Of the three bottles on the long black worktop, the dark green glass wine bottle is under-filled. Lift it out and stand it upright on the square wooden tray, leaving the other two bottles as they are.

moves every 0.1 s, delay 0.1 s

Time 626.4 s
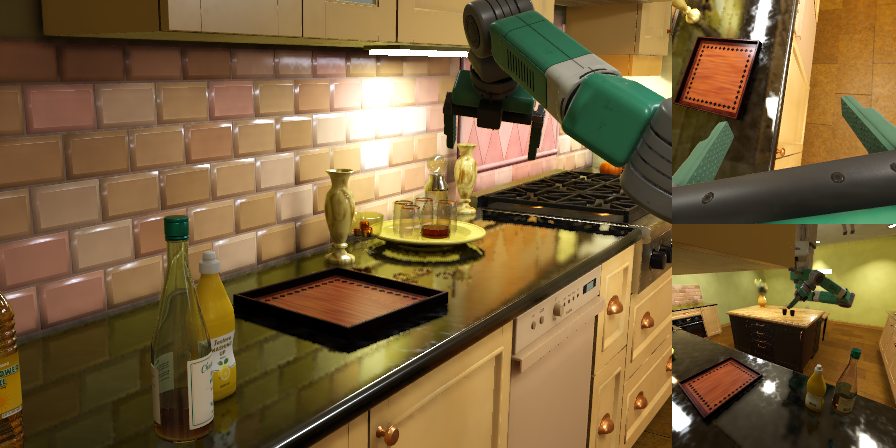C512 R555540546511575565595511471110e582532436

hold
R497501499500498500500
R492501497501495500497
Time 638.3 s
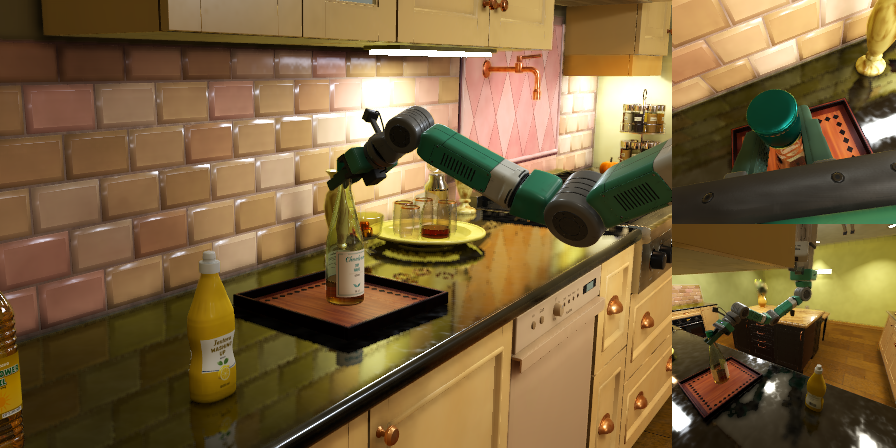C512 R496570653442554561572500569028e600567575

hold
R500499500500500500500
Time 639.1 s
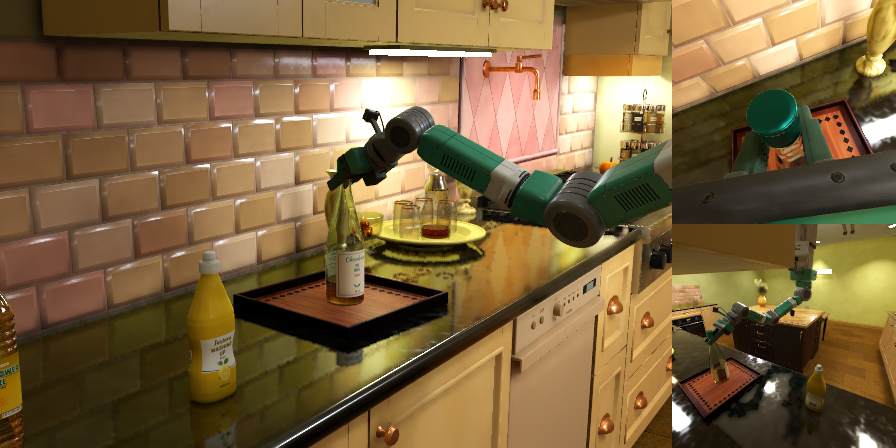C512 R496570653442554561572500569047e600568575

hold
R502499498500500500509
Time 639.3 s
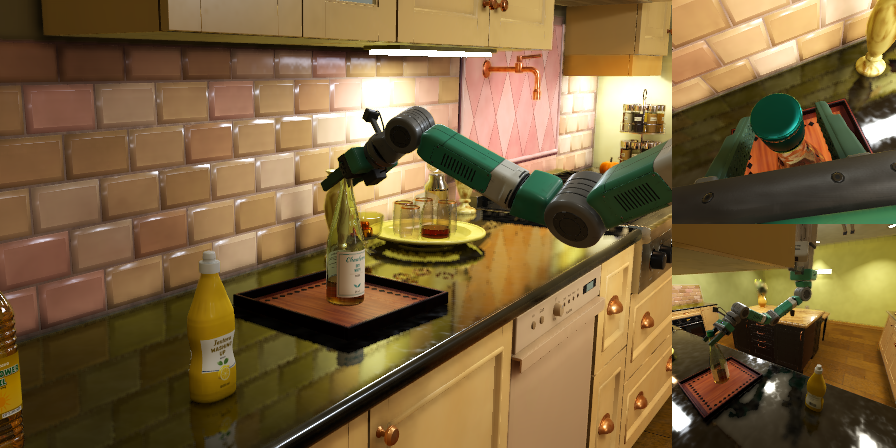C512 R496570653442554561572500569062e600568575

R506495493499500499500
R513489486499500499510
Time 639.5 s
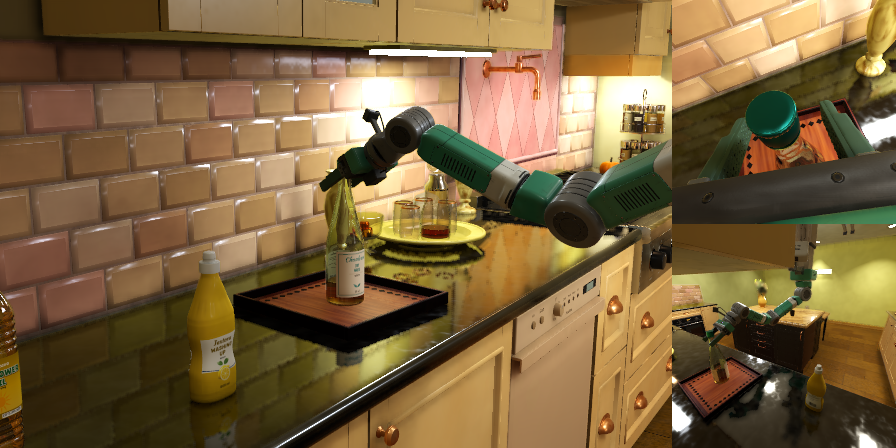C512 R497569653442554561572500569071e601568575

R521481478
R528475472500500500509
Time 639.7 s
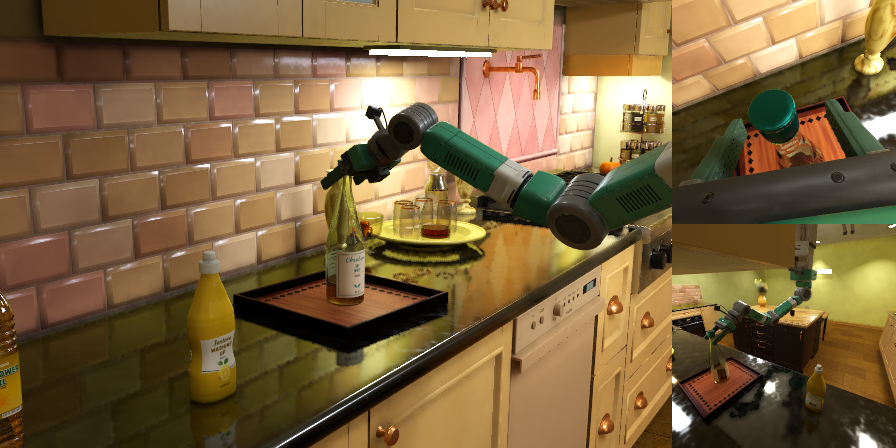C512 R500567649442555560572500569081e604571575

R530471468
R528474471500500500510
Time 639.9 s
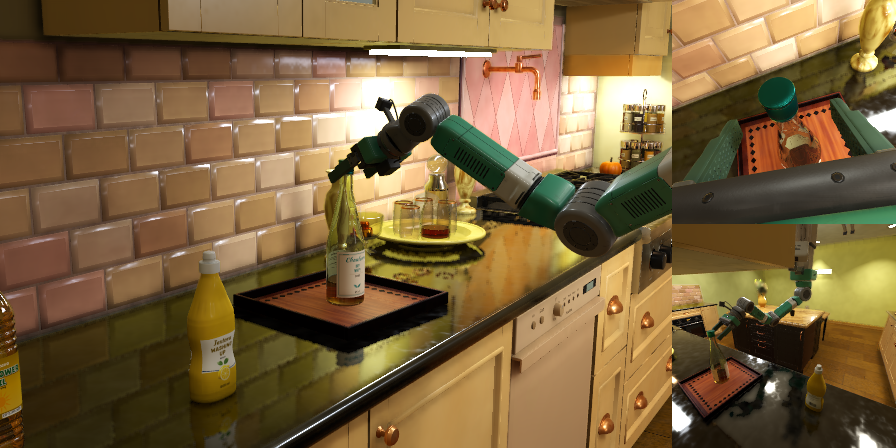C512 R506561644442554561572500569090e607574575

R522480477
R514487485
